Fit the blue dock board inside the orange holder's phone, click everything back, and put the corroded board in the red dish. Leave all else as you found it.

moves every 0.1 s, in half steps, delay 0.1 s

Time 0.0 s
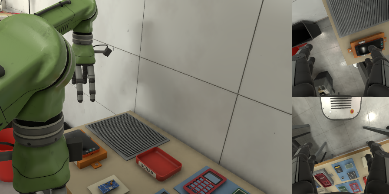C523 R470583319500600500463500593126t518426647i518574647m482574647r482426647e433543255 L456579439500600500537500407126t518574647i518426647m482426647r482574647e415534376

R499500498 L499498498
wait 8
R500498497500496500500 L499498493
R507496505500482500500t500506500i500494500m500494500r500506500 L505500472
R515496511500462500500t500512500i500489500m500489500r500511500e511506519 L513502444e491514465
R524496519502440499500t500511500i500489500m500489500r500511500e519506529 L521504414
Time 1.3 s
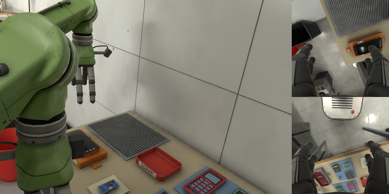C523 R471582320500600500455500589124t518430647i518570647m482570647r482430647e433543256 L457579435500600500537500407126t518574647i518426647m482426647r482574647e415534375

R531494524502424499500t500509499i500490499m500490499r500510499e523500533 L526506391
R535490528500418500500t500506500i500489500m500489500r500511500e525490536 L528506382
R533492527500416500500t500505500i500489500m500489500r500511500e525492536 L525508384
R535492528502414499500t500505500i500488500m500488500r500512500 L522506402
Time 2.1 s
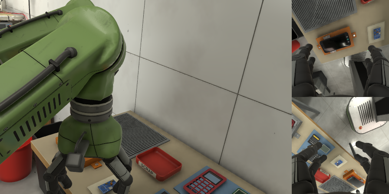C523 R485580331500600500400500495075t518450647i518542647m482542647r482458647e443541270 L466582401500600500537501407126t518574647i518426647m482426647r482574647e407537355

R520494517502448499500t500509500i500495500m500495500r500505500
R509494508502472499500t500509500i500497500m500497500r500503500
Rt500503500i500494499m500494499r500506499
Rt500515497i500475494m500475494r500525494
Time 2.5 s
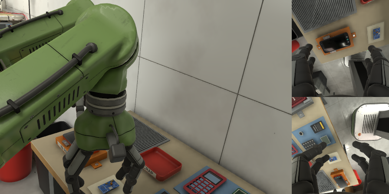C523 R489579335500600500407500464058t518461647i518536647m482536647r482464647e446538274 L466582401500600500537500407126t518574647i518426647m482426647r482574647e407537355

R499500498500500500500t500503500i500499500m500499500r500501500
Ri500506501m500506501r500494501
hold
hold
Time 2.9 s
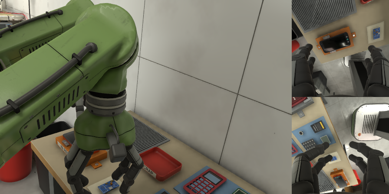C523 R489579335500600500407500463046t518467646i518529646m482529646r482471646e446538274 L466582401500600500537500407126t518574647i518426647m482426647r482574647e407537355

hold
R498498494 L497498497
hold
L499498496
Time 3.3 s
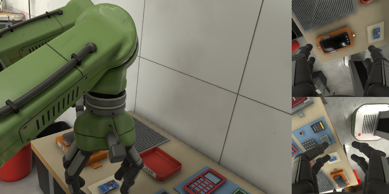C523 R489579334500600500407500463053t518465647i518535646m482535646r482465646e446538274 L466582401500600500537500407126t518574647i518426647m482426647r482574647e407537355

hold
R499498498 L499498498
hold
B501503504
B505510516
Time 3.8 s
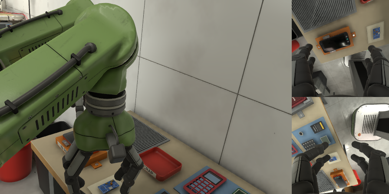C523 R489579334500600500407500464053t518465647i518535646m482535646r482465646e446538274 L466582401500600500537500407126t518574647i518426647m482426647r482574647e407537354

B510520533
B515531550
B518539561
B520543568
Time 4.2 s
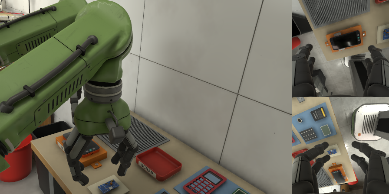C523 R486579349500600501410500456053t518465647i518535646m482535646r482465646e448538287 L457581413500600501544501410126t518574647i518426647m482426647r482574647e402537364

B520543569
B519540565
L497494490502500499500 B516534555
B512526542
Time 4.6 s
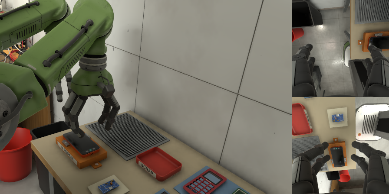C523 R473579388500600500421500439054t518465647i518535646m482535646r482465646e448538317 L432582445500600499561500421126t518574647i518426647m482426647r482574647e388537383

B507516526
hold
hold
hold
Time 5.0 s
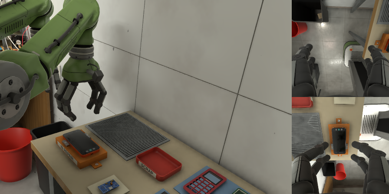C523 R464579402500600500426500432054t518465647i518535646m482535646r482465646e446538329 L419582455500600500568500426126t518574647i518426647m482426647r482574647e381537390

hold
hold
hold
hold
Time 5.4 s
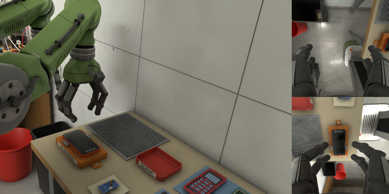C523 R465579400500600500426500433054t518465647i518535646m482535646r482465646e447538329 L420581454500600500568500426126t518574647i518426647m482426647r482574647e381537390

L499498498
hold
hold
hold
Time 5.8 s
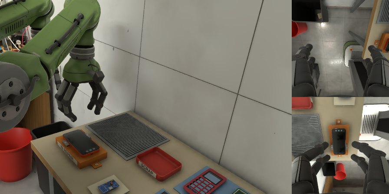C523 R465579401500600500426500433054t518465647i518535646m482535646r482465646e447538329 L420582455500600500568500426126t518574647i518426647m482426647r482574647e381537390

R499508498e501508502 L499508498e501508502
R499522498e500524500 L499522498e500524500
R499538498e500540500 L499538498e500538500
R499546498e500546500 L499546498e500546500
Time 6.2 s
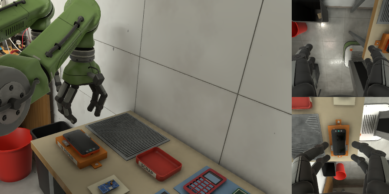C523 R465581401500600500426500433054t518465647i518535646m482535646r482465646e447540329 L420584454500600500568500426126t518574647i518426647m482426647r482574647e381539390

R499546498e501546502 L499546498e501546502
R499536498e501538502 L499534498e501538502
R499518498 L499516498e501522502
hold
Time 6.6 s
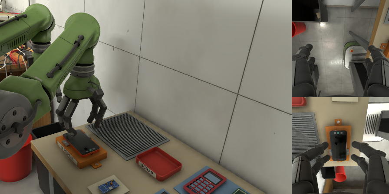C523 R465591401500600500426500433054t518465647i518535646m482535646r482465646e447549329 L420593455500600500568500426126t518574647i518426647m482426647r482574647e381549390

R499498498
hold
hold
R496518506t500502500i500499500m500499500r500501500
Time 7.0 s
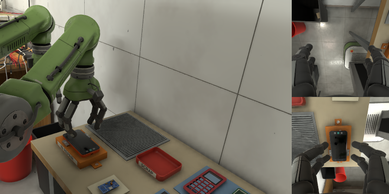C523 R465591401500600500426500433054t518465647i518535646m482535646r482465646e447550329 L420594454500600500568500426126t518574647i518426647m482426647r482574647e381549390

R491536516t500504499i500495499m500495499r500505499
R488546521t500501500i500499500m500499500r500501500
R490544519
R493532511
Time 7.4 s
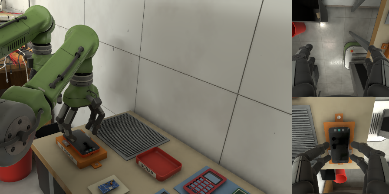C523 R463598405500600500426500433049t518467646i518532646m482532646r482468646e447553331 L420594455500600500568500426126t518574647i518426647m482426647r482574647e381549390

R497518503
R499510498
R501506496
R501506497
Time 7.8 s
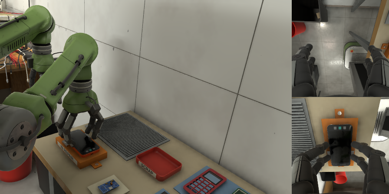C523 R463602406500600500426500433051t518466647i518533646m482533646r482467646e446556332 L420594455500600500568500426126t518574647i518426647m482426647r482574647e381549390

R499506498
R499504498
R499502498
hold
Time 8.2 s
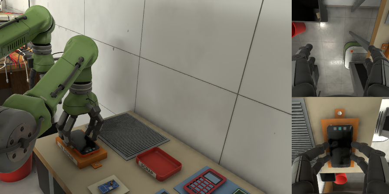C523 R463604406500600500426500433051t518466647i518533646m482533646r482467646e446557332 L420594455500600500568500426126t518574647i518426647m482426647r482574647e381549390

hold
hold
R499502498
hold
R499502498
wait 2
Ri500500501
Rt500505499i500494499m500494499r500506499
Rt500507499i500491499m500491499r500509499
Rm500491499r500509499
Rt500506499i500490499m500490499r500509499
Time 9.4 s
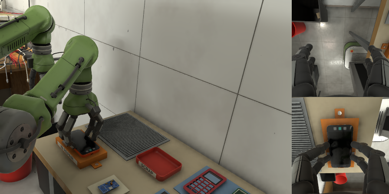C523 R463604406500600500426500433046t518469646i518532646m482531646r482469646e446557332 L420594454500600500568500426126t518574647i518426647m482426647r482574647e381549390

Rt500505499i500490498m500490498r500510498
Rt500505499i500489498m500489498r500512498
Rt500506498i500487497m500487497r500513497
Rt500507499i500486497m500486497r500514497
Rt500508498i500484496m500484496r500516496
Rt500509498i500483496m500483496r500517496
Rt500510497i500482495m500482495r500519495
Rt500511497i500480495m500480495r500520495
Rt500512496i500479494m500479494r500521494
Rt500513496i500478493m500478493r500523493
Ri500476493m500476493r500524493
Rt500514495i500475492m500475492r500525492
Rt500515495i500474491m500474491r500526491
Rt500516495i500472491m500472491r500528491
Rt500517494i500471490m500471490r500529490
Rt500518493i500470489m500470489r500530489
Rt500519493i500469488m500469488r500531488
Rt500520493i500467488m500467488r500533488
Rt500521492i500466487m500466487r500534487
Rt500522492i500465486m500465486r500535486
Ri500464485m500464485r500536485
Rt500523491i500463485m500463485r500537485
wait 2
R499500498
R499498498
